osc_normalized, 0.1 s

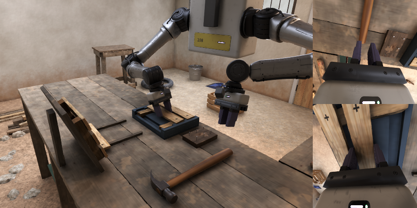R 404 -7 51, -6 35 -93, 99 -11 -11, 44. L 423 314 129, 33 8 -94, -10 -99 -11, 20. Base. Camera 1063 655 493, -62 -67 -40, -73 68 -1

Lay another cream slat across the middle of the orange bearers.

[-0.004, 0.000, -0.004, -0.010, -0.052, -0.004, 0.28, 0.000, 0.000, 0.000, 0.000, 0.000, 0.000, 0.57, 0.000, 0.000, 0.000]
